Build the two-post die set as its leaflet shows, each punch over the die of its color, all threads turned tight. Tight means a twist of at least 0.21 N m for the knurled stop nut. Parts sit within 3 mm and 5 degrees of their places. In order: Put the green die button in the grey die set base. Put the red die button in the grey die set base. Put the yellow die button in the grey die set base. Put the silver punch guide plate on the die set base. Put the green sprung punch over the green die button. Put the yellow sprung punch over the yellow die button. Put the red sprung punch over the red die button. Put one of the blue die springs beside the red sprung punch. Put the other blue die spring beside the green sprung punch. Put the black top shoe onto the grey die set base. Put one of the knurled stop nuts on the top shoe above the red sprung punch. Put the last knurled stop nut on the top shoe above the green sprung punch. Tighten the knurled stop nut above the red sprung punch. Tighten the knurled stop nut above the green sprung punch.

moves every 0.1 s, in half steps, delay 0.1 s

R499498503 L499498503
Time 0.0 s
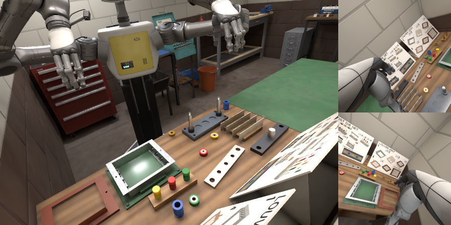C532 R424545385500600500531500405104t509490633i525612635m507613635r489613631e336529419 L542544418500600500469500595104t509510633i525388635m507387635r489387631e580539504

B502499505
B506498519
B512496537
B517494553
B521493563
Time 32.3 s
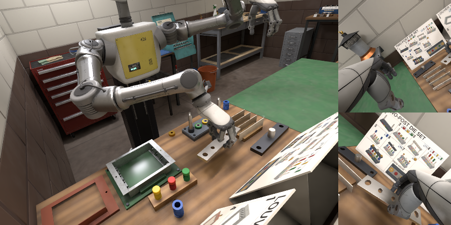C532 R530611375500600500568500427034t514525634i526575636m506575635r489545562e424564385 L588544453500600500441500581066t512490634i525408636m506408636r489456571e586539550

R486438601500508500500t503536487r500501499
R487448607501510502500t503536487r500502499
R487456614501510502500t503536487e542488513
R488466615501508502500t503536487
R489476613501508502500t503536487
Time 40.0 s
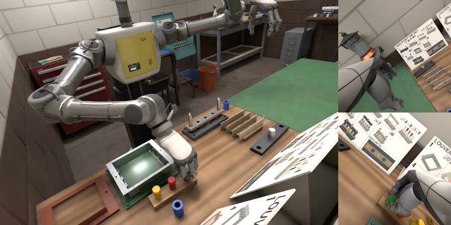C532 R497619347500600500566500425018t515531635i526564636m507565636r489543571e394562380 L588544453500600500441500581066t512490634i525408636m506408636r489456571e586539550

Rt502521493i498489496m500492496r500500497
Rt502521493i497488496m500491496r500500497
Rt502521494m500490496r500500497
R498492501t502521493r500500497
R498486501t502522493r500500497
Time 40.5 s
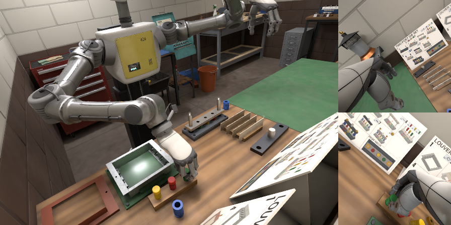C532 R497619347500600500566500425016t516533634i526564636m507565635r489544566e394562380 L588544453500600500441500581066t512490634i525408636m506408636r489456571e586539550

R498474501t502522492i497487495r500501497
R500466504t502522492r500501497
R504464513t502522492
R512470528500498500500t502525491i497485494m499488494r500501498
R524470553500494500500t502528490i497484494m499487494
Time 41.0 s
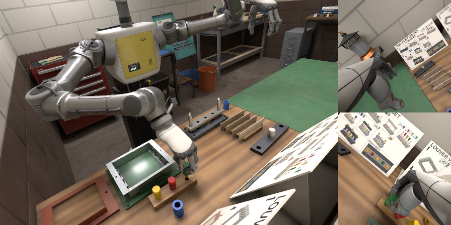C532 R498612349500600500567500425015t516533634i526564636m507565635r489545562e394558380 L588544453500600500441500581066t512490634i525408636m506408636r489456571e586539550

R538468577500488500500t502528490r500501499
R544466592500484500500t502528490r500501499
R544466601500482500500t502528490
R541468605503482501500t502528490
R539470606503480501500t502528490
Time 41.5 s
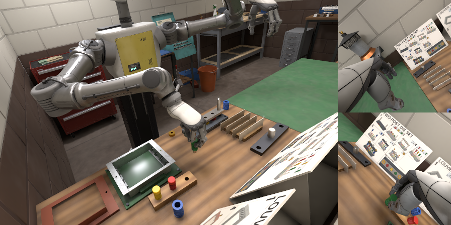C532 R508605370500600499575499434015t516533634i526564636m507565635r489546560e400556379 L588544453500600500441500581066t512490634i525408636m506408636r489456571e586539550

R536472607500480500500t502528490
R530476610500480500500t502528490
R523482614502480499500t502528490e546502506
R516490613502480499500t501528490e545512509
R504506607500482500500t501528490
